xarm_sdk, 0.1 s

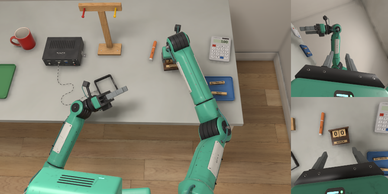R 798 -292 127, 33 2 -94, 5 -100 -1, 84. L 605 -64 204, 15 -90 41, -61 24 75, 40. Camera -61 -185 1286, 50 2 -87, -5 -100 -6
right.set_servo_cartesian([798.3, -292.4, 127.5, -179.5, -19.4, 2.7])
right.set_gripper_position(648)
left.set_servo_cartesian([605.5, -64.3, 204.0, 61.6, -31.1, 25.0])
left.set_gripper_position(308)

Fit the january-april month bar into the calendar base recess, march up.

right.set_servo_cartesian([791.4, -292.5, 140.2, -179.4, -19.0, 2.7])
left.set_servo_cartesian([606.0, -64.4, 203.7, 61.7, -31.0, 25.0])
